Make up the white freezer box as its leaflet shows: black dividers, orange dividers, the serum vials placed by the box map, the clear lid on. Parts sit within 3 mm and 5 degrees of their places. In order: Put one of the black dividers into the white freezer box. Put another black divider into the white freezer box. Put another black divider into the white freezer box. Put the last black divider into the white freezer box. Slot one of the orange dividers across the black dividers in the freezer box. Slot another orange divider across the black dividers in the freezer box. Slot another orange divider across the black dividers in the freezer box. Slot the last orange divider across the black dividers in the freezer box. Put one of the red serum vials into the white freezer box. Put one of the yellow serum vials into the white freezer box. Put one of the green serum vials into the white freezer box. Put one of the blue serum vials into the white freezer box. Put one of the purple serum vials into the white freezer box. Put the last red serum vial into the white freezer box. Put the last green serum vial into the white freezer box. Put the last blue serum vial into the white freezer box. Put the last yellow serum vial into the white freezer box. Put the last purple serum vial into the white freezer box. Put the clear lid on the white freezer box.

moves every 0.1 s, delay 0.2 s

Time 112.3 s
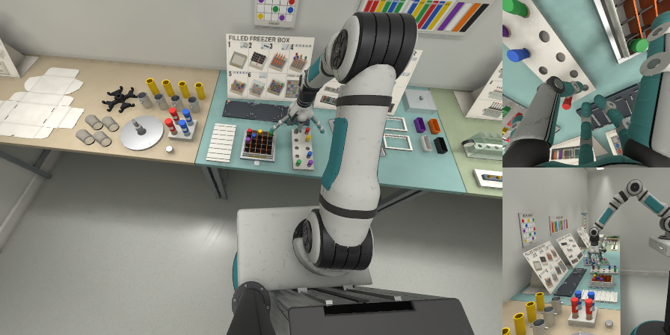C564 R553691401499600500503500600027t500478646i613463629m513517647r488517647l388463629e549555330

R518510503500504499500
R507508501
R501505499
hold
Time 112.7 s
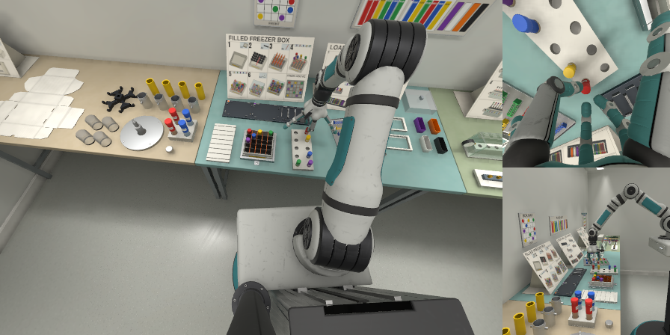C564 R564695403499600500511500599027t500478646i613463629m513517647r488517647l388463629e553559333

R500499499501501500500
hold
R500499499500500500500
hold
